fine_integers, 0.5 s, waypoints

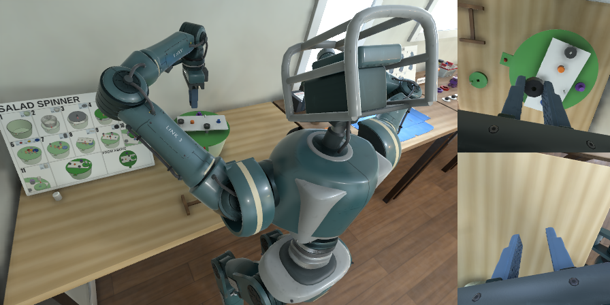R 359 -294 203, 0 -1 -100, -93 -38 0, 34. L 446 172 277, 0 1 -100, 99 -15 -1, 24. Base. Camera -211 410 695, 63 -38 -68, -45 -89 9
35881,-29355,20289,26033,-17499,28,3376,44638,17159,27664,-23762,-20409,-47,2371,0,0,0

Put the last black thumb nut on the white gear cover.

35890,-29344,20321,26037,-17499,33,3376,46287,15630,25843,-15272,-27442,-115,22,-6,-4,-3
